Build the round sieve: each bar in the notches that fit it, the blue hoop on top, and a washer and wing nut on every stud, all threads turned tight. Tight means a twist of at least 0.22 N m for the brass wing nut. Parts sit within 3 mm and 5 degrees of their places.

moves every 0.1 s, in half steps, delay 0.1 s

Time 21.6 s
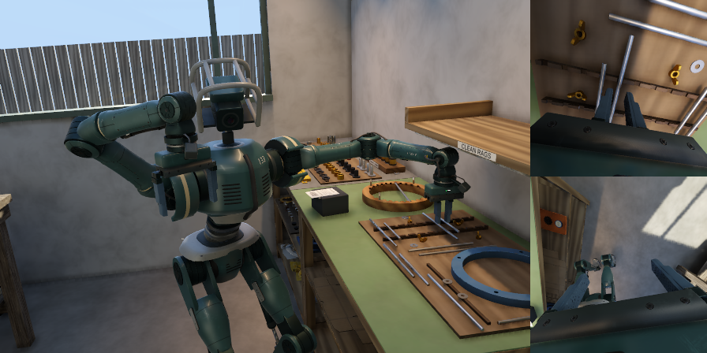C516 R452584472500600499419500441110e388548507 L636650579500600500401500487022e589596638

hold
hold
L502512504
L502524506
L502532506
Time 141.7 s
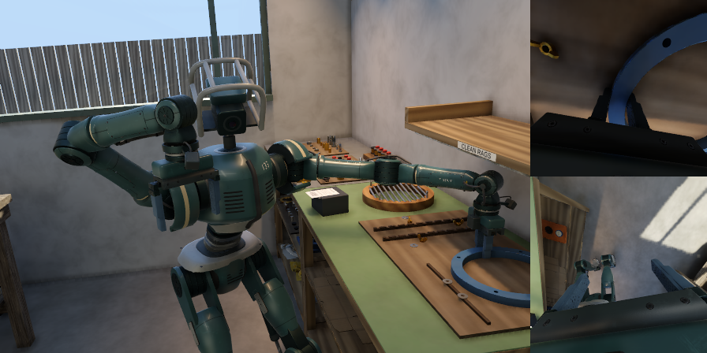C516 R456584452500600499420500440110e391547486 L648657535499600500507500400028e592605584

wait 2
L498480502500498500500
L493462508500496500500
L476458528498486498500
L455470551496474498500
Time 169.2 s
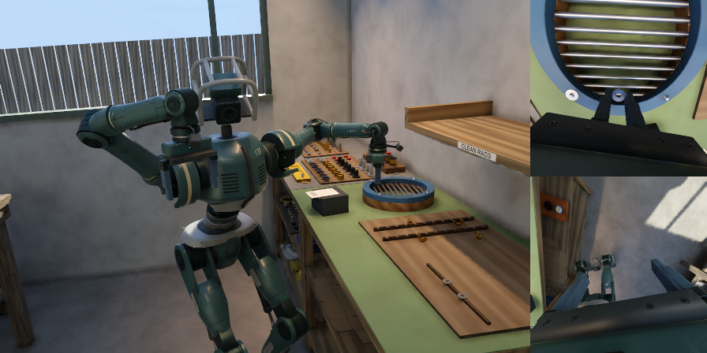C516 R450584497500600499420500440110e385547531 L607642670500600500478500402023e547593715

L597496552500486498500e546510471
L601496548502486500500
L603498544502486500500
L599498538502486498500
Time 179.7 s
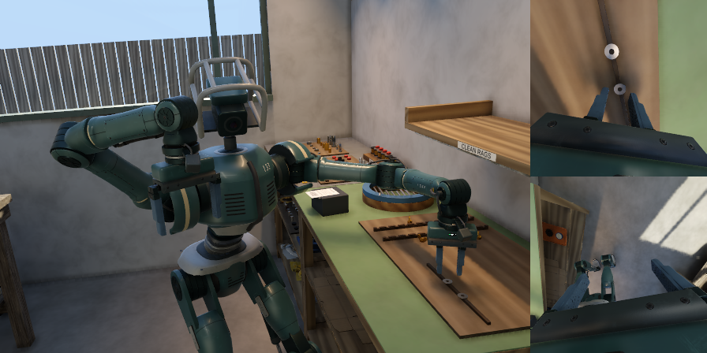C516 R457584447500600499420500440110e392547481 L609649499500600500405500530036e591604571

hold
L496514500
L496528500
L496536502
L498530500
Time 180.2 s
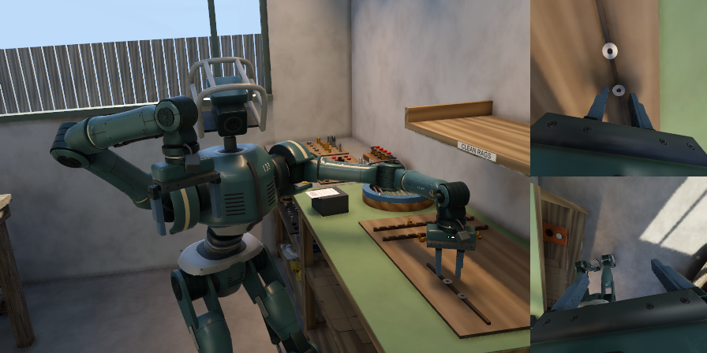C516 R457584447500600499420500440110e392547481 L608652499500600500405500530036e591606571

L500518500
hold
hold
L500500500500500500482
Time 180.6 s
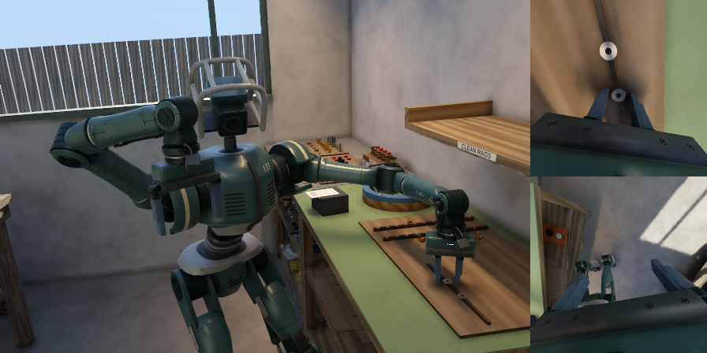C516 R457584447500600499420500440110e392547481 L608656499500600500404500530036e591607572

hold
hold
hold
hold
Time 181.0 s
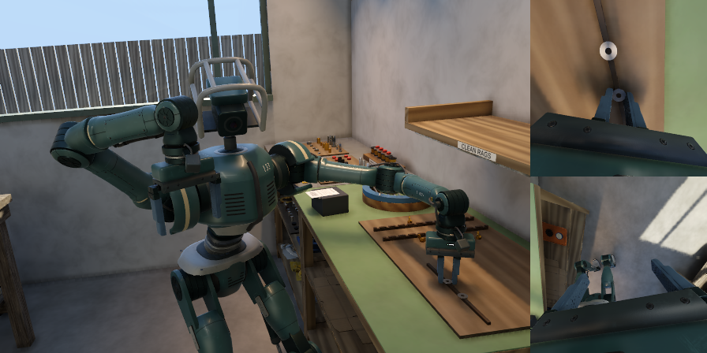C516 R457584447500600499420500440110e392547481 L608656499500600500404500530022e591607572

hold
L498480506
L497464516500498500500
L493464545500492500500
L489480575500488502500
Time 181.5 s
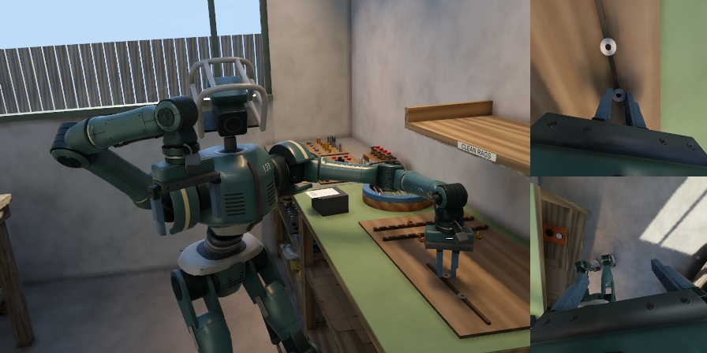C516 R457584447500600499420500440110e392547481 L608652502500600500404500529022e591606573

L486490599500486502500
L485492607500484502500
L483492609502482500500
L483492609502482500500
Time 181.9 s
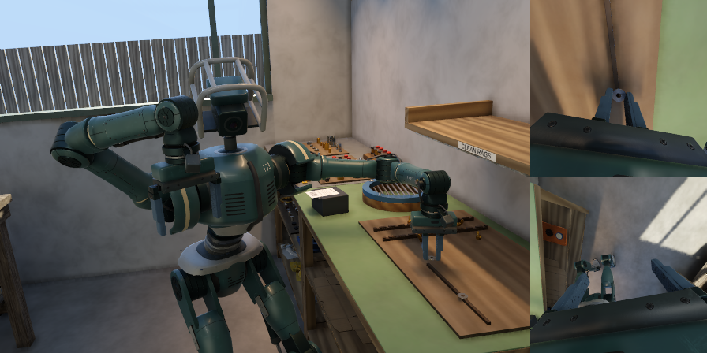C516 R457584447500600499420500440110e392547481 L604649522500600499402500518022e595606592

L485492611500484502500
L487492611500484502500
L487492611502484502500
L487492613502482500500
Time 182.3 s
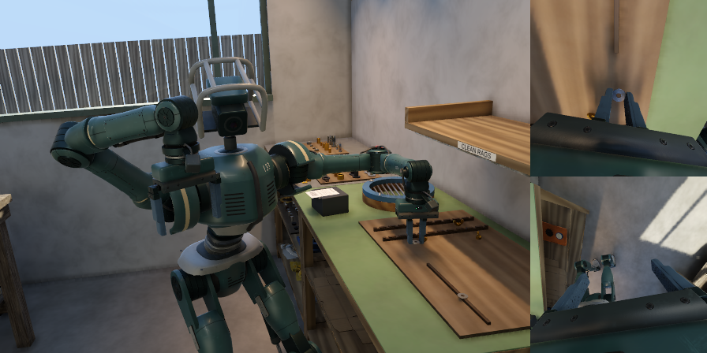C516 R457584447500600499420500440110e392547481 L601648544501600499400501506022e593604615

L487492613502482500500
L489492611500484502500
L491492611500484502500
L491492611500484500500e430476595
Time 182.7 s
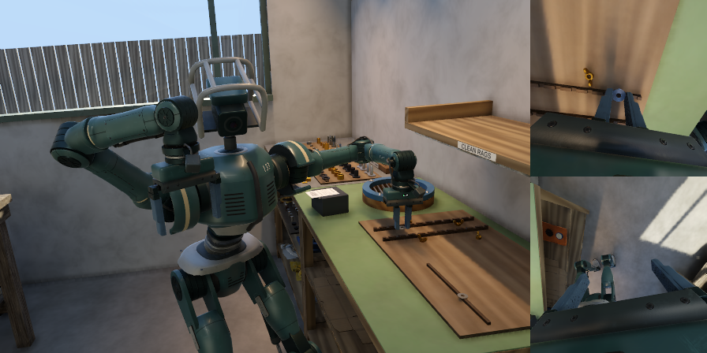C516 R457584447500600499420500440110e392547481 L598646567500600500400500494022e583599637

L491492611500482500500
L493492611500484500500
L495492613502484500500
L497492610502484500500
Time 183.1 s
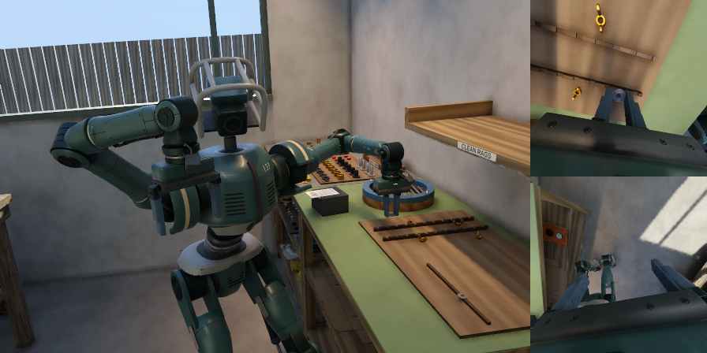C516 R457584447500600499420500440110e392547481 L595644590500600499402500482022e566594656

L499492612502482500500e407490554
L501492612502482500500e413500544
L503492612500484500500
L507492610500484500500
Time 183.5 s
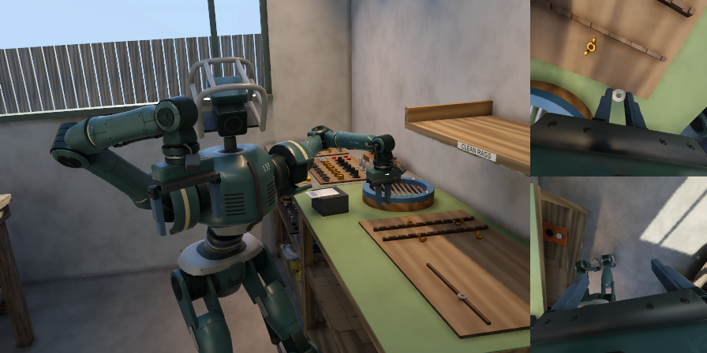C516 R457584447500600499420500440110e392547481 L595643613500600500405500470022e547592668

L511492612502484500500
L515492609502484500500
L518494603502484500500e462502508
L522496589502486500500e476504505
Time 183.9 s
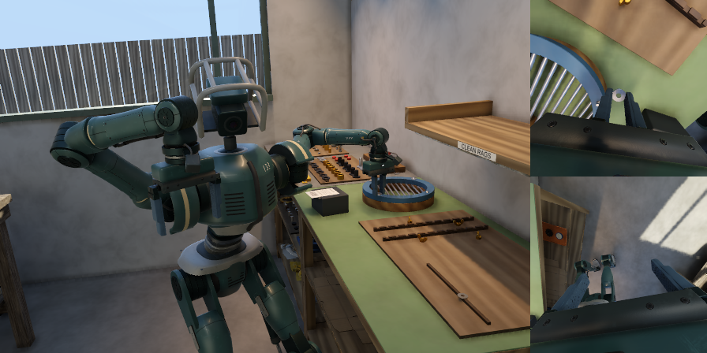C516 R457584447500600499420500440110e392547481 L597641636500600500409500460022e533591672

L518500563502490500500e488502503
L512502539500494500500
L507502520500496500500
hold
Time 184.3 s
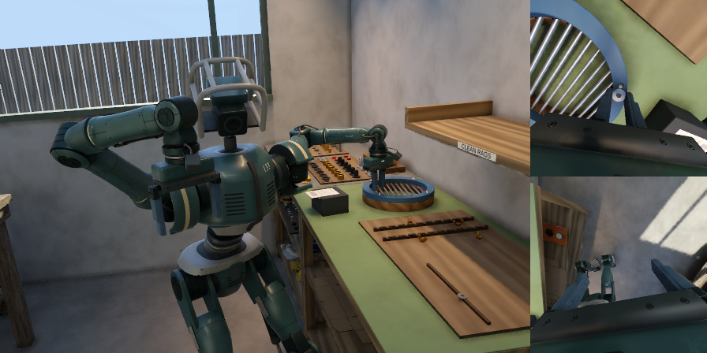C516 R457584447500600499420500440110e392547481 L600641648500600500411500454022e529591673

hold
hold
hold
L500506492
L501510486
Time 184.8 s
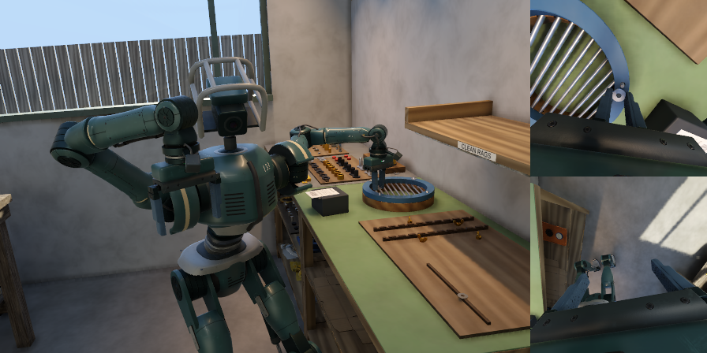C516 R457584447500600499420500440110e392547481 L600641648500600500412500453022e529591673

L503512484
L503510488
L501506492500502500500
hold
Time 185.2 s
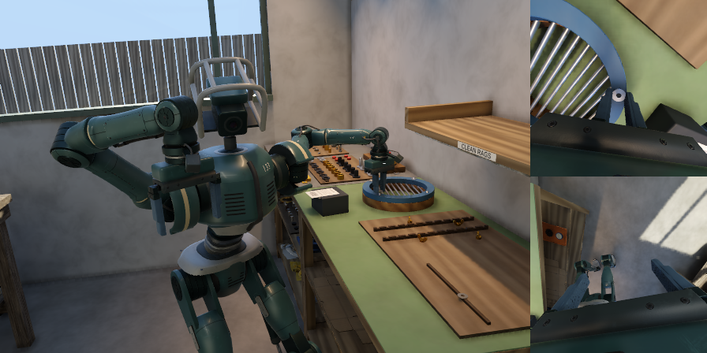C516 R457584447500600499420500440110e392547481 L600643645500600500412500453022e531592672

L500504500
L500508500
L500510500
L500508500
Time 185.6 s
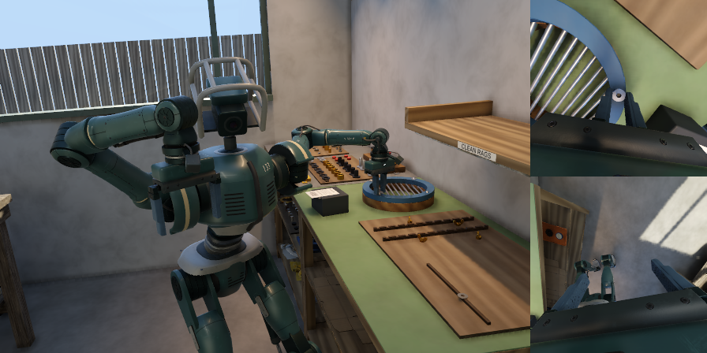C516 R457584447500600499420500440110e392547481 L600645645500600500411500454022e531592672

L500506500
hold
hold
hold
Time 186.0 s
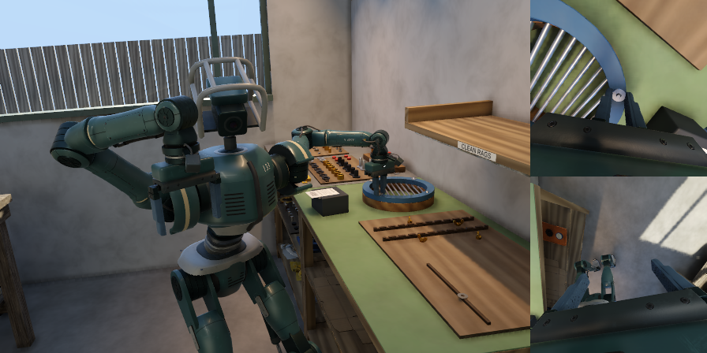C516 R457584447500600499420500440110e392547481 L600646645500600500411500454022e531592672

hold
L500500500500500500510
L500500500500500500508
hold
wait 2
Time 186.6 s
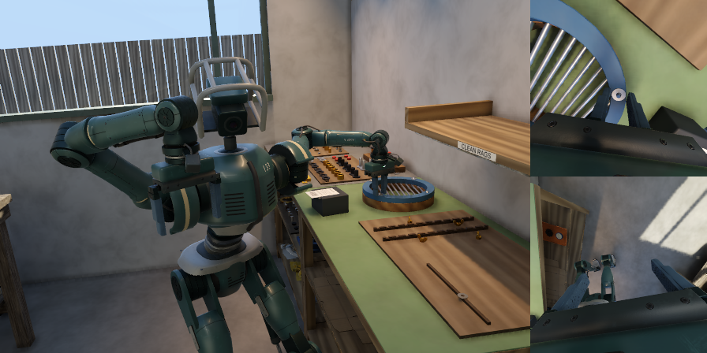C516 R457584447500600499420500440110e392547481 L600646645500600500411500454030e531592672

hold
L498482492
L495470476
L487478447e512498497
L481498417500500500506e522506497
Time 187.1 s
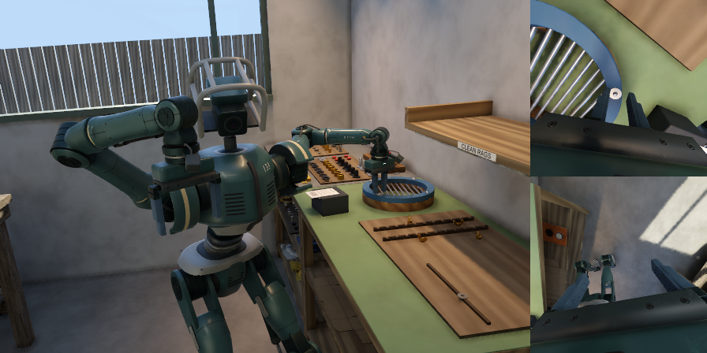C516 R457584447500600499420500440110e392547481 L599642642500600500411500454030e531591672

L480516399
L483524395
L487530393
L493528390
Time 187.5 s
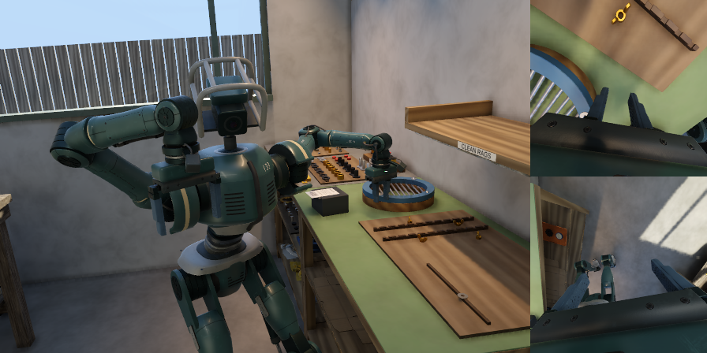C516 R457584447500600499420500440110e392547481 L596645621500600501411501454036e538591671

L497522390e584512465
L499514388
L499506390498500500500
L501502386
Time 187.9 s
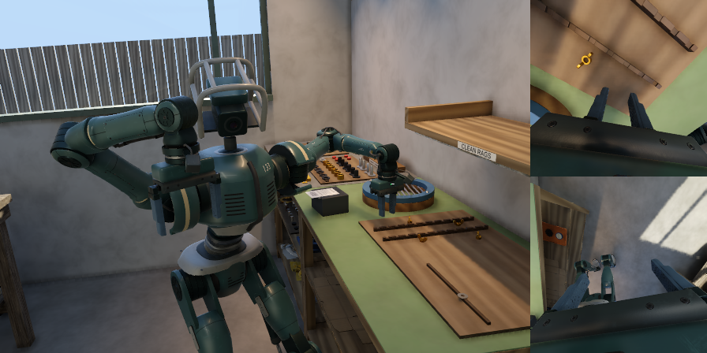C516 R457584447500600499420500440110e392547481 L596649598500600501411501454036e555593664

L505500387
L505500387
L507500389
L507500389
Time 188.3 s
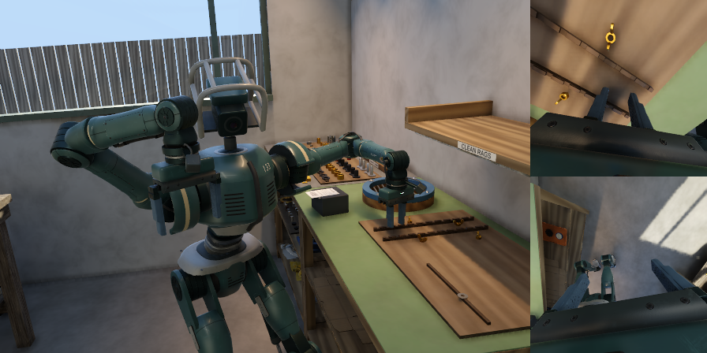C516 R457584447500600499420500440110e392547481 L597649575500600501411501454036e574596649

L509502387
L509500387498500502500
L511500389e545514393
L511500389
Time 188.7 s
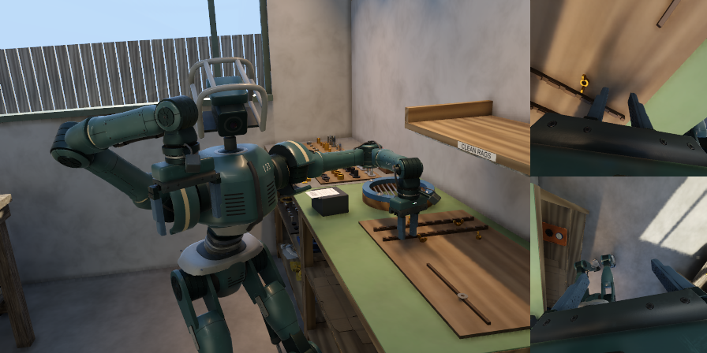C516 R457584447500600499420500440110e392547481 L600649552500600500411500454036e588602628

L513500389500500498500
L513502389
L513500391
L515500391
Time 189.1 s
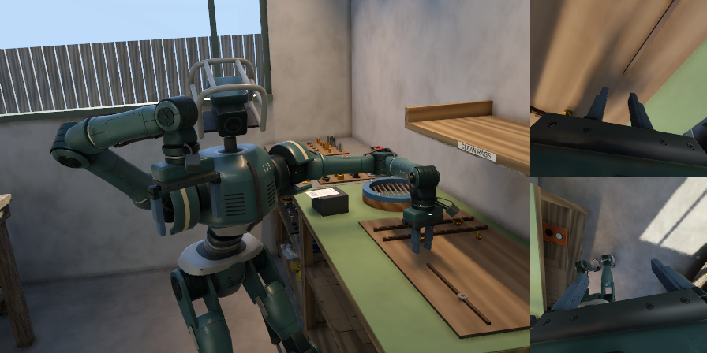C516 R457584447500600499420500440110e392547481 L603649529500600501411500454036e594604605

L515500389
L517502389
L517502389
L517500391
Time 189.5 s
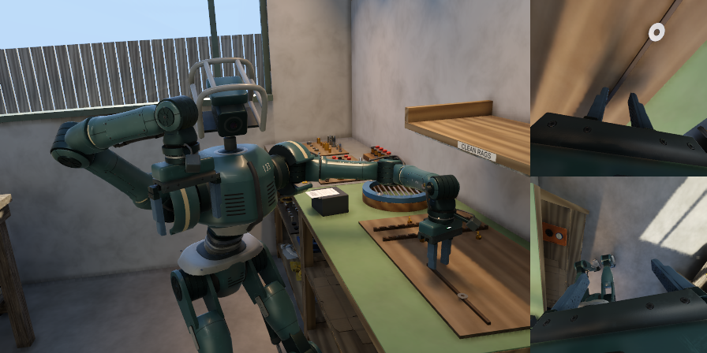C516 R457584447500600499420500440110e392547481 L606650506500600501411500454036e593605582

L518500399
L516500411
L514500433
L509500457
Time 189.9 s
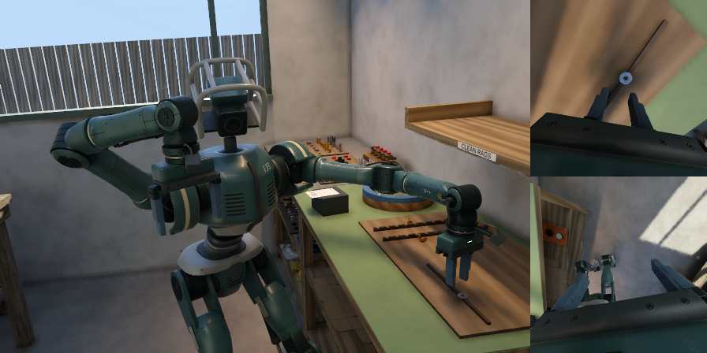C516 R457584447500600499420500440110e392547481 L610649486499600501411500454036e585602558

L507500480
hold
hold
hold
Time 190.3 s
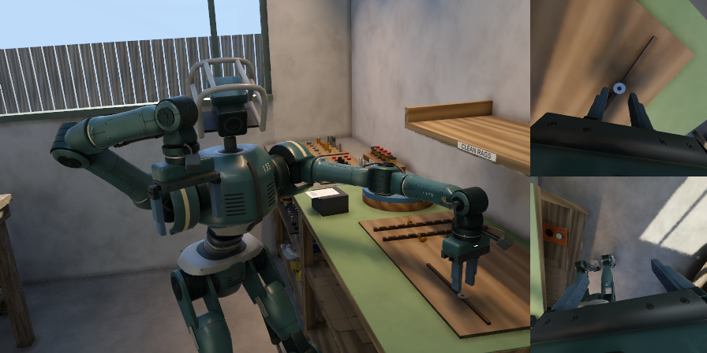C516 R457584447500600499420500440110e392547481 L610649482500600500411500454036e580601550

hold
L502516496
L502530494
L500536496
L500530500
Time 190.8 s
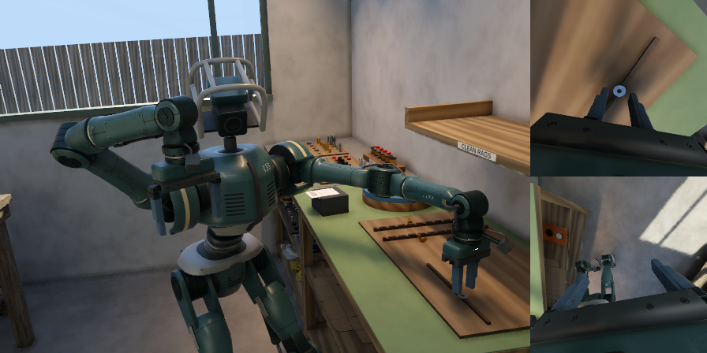C516 R457584447500600499420500440110e392547481 L611652482500600500411500454036e579602549

L500520502
hold
hold
hold
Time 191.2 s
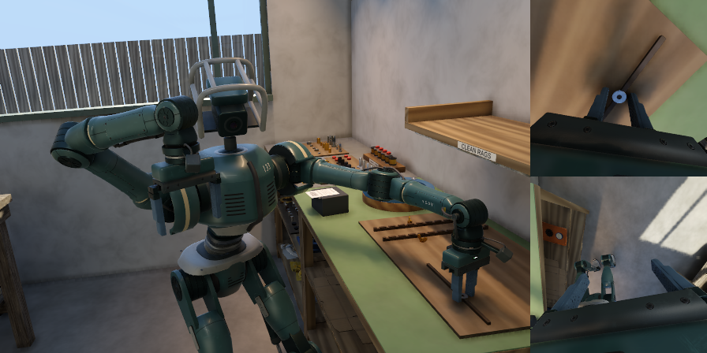C516 R457584447500600499420500440110e392547481 L611657482500600500411500454036e579604550

L500500500500500500482
hold
hold
hold
hold
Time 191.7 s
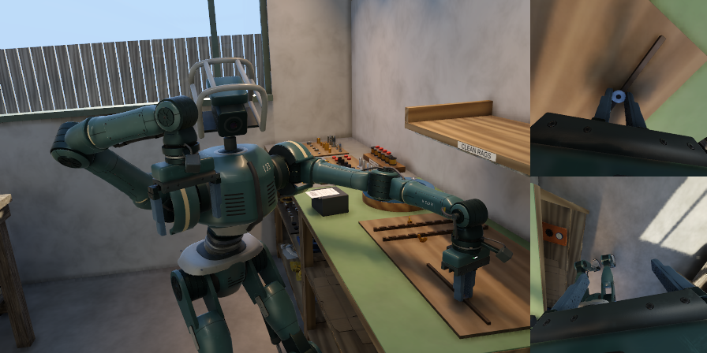C516 R457584447500600499420500440110e392547481 L611657482500600500411500454022e579604550

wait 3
L498480504
L493462514500498500500
L482464537500494500500
L470482562500492500500
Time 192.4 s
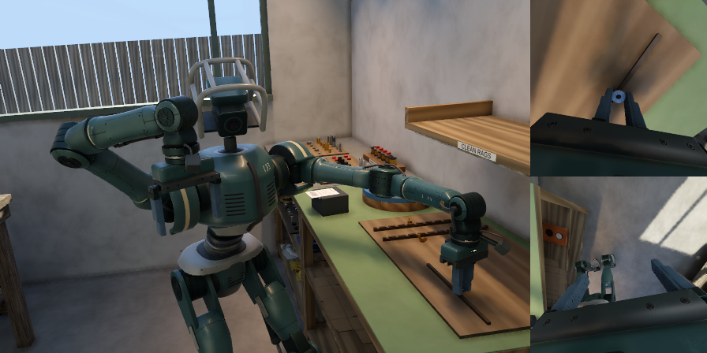C516 R457584447500600499420500440110e392547481 L610652484501600500412500453022e581603552

L461492585500490502500
L456494597500488502500
L452494605500488502500
L453496609502488502500
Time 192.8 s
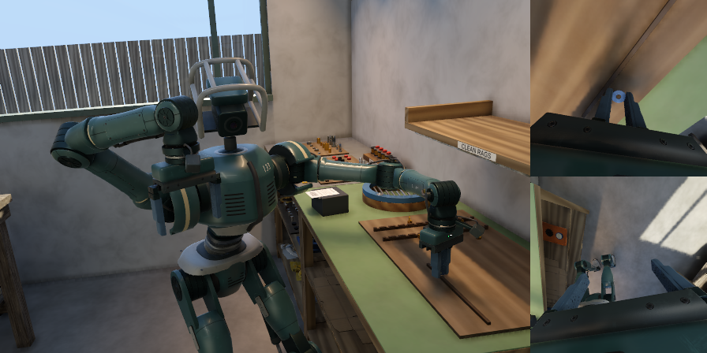C516 R457584447500600499420500440110e392547481 L601650501501600499416501446022e591605572

L455494609502486504500
L457496609502486502500
L459494609500488502500e503492606
L461494611500488502500e497484608
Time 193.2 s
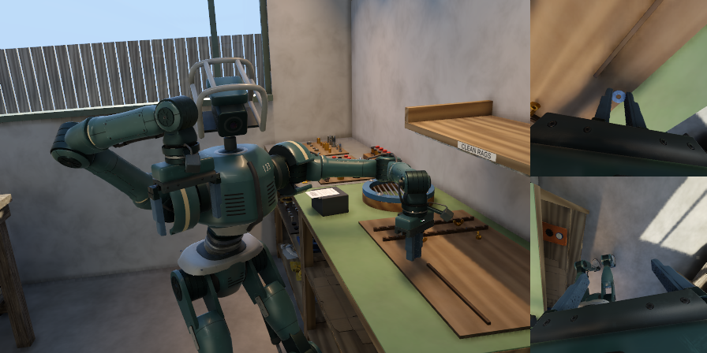C516 R457584447500600499420500440110e392547481 L592649523501600500421501439022e595606594

L463494611502486502500
L465496612502486502500
L471492612500488502500
L473496616500488502500
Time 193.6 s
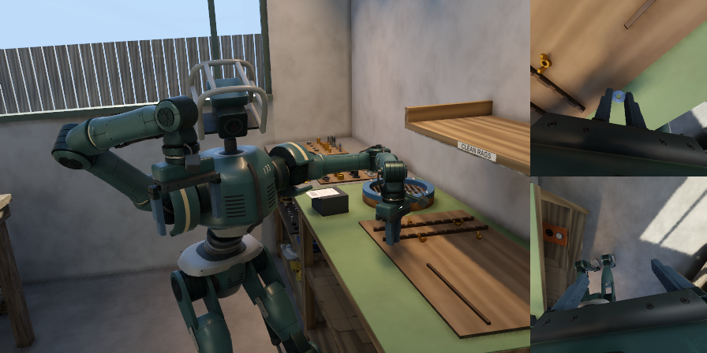C516 R457584447500600499420500440110e393548481 L584647546501600500427500432022e592603616

L477496614502488502500e445474616
L483494615502486500500
L489494617502486500500
L493494617500488500500
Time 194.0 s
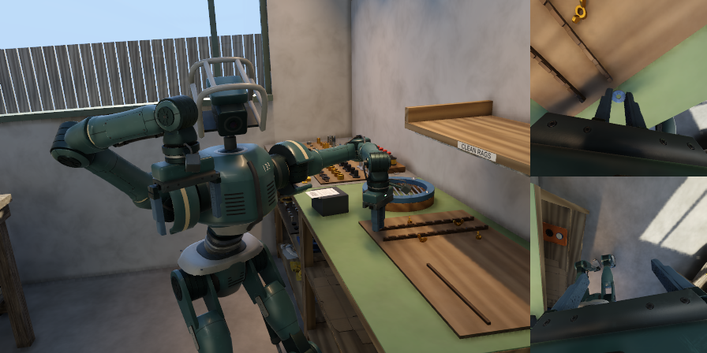C516 R457584447500600499420500440110e392547481 L579646569501600500433500425022e581598641

L501494616500488502500
L507494616500488500500
L517494615502486500500
L527492613502486500500e393490553
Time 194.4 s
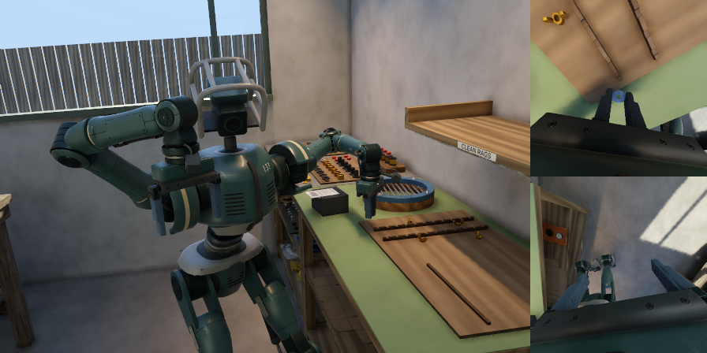C516 R457584447500600499420500440110e392547481 L579645593500600499440500420022e558594662

L539494608502488500500e410496538
L551494605502488500500e433502524
L562494598502488500500e459504515
L572494592502486500500
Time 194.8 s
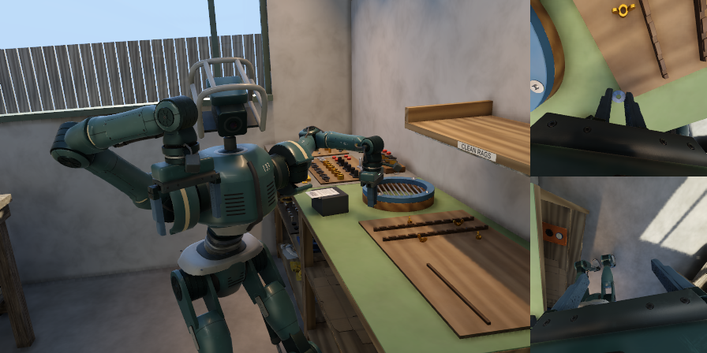C516 R457584447500600499420500440110e392547481 L587644615500600500448500415022e539592671

L583494583502486498500
L591494571502488498500
L598496558500488498500e547504485
L605496550500488500500e563508478
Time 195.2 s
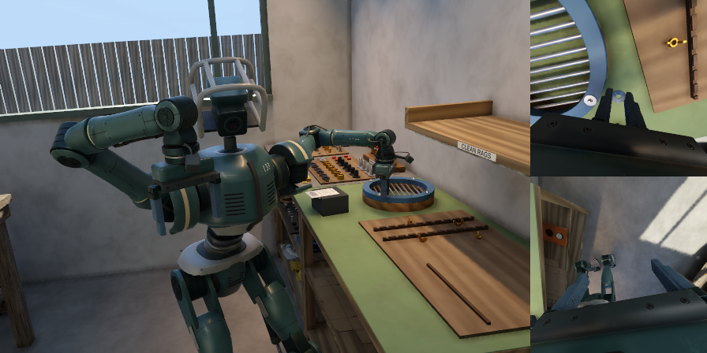C516 R457584447501600499420500440110e392547481 L604643632500600500456500410022e539592670

L611496541502486500500e574504469
L612494533502486498500e582502461
L608494523502488498500e581506455
L603496518502490498500
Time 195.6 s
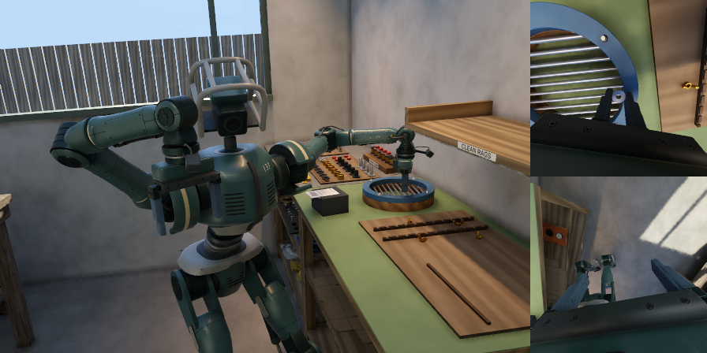C516 R457584447501600499420500440110e392547481 L626642641499600500465499406022e553593665

L583500509502492498500
L558504504500494498500
L532504500500496498500
L514502499
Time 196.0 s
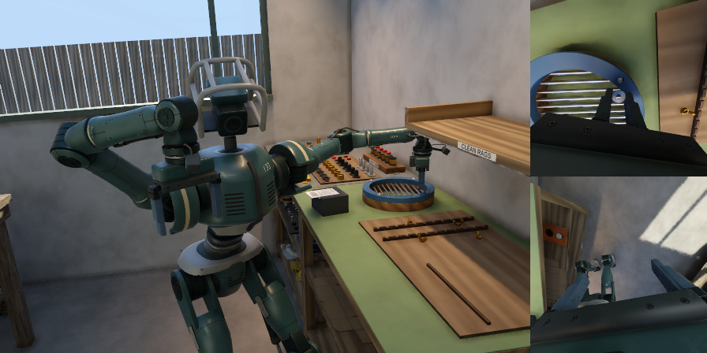C516 R457584447500600499420500440110e392547481 L641642644500600500470500405022e567594656

L504500498
hold
hold
hold
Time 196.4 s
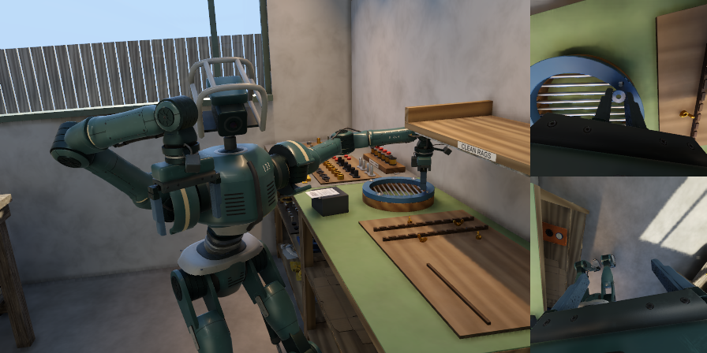C516 R457584447500600499420500440110e392547481 L642642644500600500470500405022e568594655

L508504496
L516510493
L520512493500500502500
L516508495
L510504495
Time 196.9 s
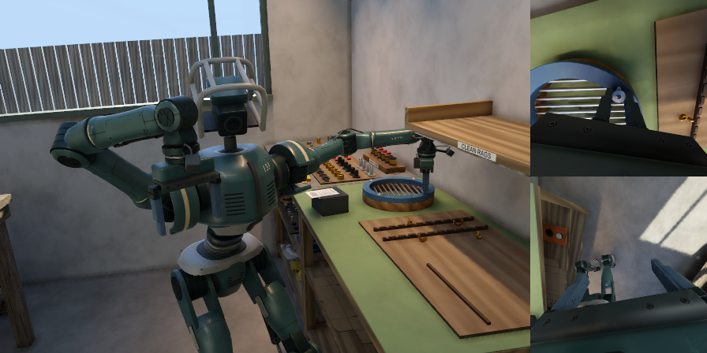C516 R457584447500600499420500440110e392547481 L644643643500600500470500405022e571595653

L504502498
L502504500
L500506500
L500508500
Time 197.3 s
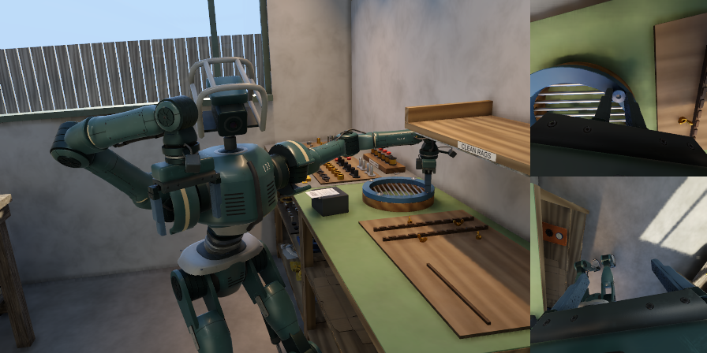C516 R457584447500600499420500440110e392547481 L646644642500600500470500405022e572595651

L500508500
L500506500
hold
hold
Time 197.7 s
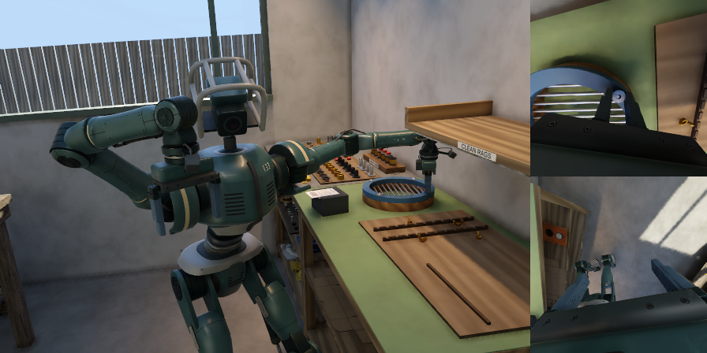C516 R457584447501600499420500440110e392547481 L646645642500600500470500405022e572595651

hold
hold
L500502500
hold
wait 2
